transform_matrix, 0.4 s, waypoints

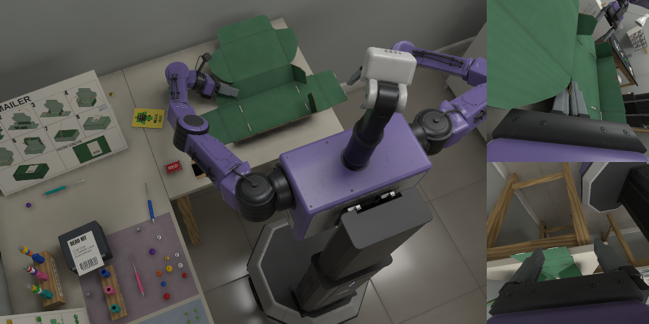R 401 -284 832, -1 57 -82, -100 0 0, 94. L 568 117 833, -32 -82 -47, -82 -1 57, 7. Base. Camera -304 433 2321, 37 -15 -91, -37 -93 0
right matrix: 0.001 -1.000 -0.005 0.401 -0.820 -0.004 0.573 -0.284 -0.573 0.004 -0.820 0.832; gripper: 0.094
left matrix: 0.475 -0.821 -0.317 0.568 -0.567 -0.010 -0.824 0.117 0.673 0.571 -0.470 0.833; gripper: 0.007
base: 0.000 0.000 0.000

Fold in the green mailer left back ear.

right matrix: 0.001 -1.000 -0.005 0.400 -0.820 -0.004 0.573 -0.284 -0.573 0.003 -0.820 0.834
left matrix: 0.468 -0.825 -0.318 0.567 -0.560 0.001 -0.828 0.117 0.684 0.565 -0.461 0.836; gripper: 0.000
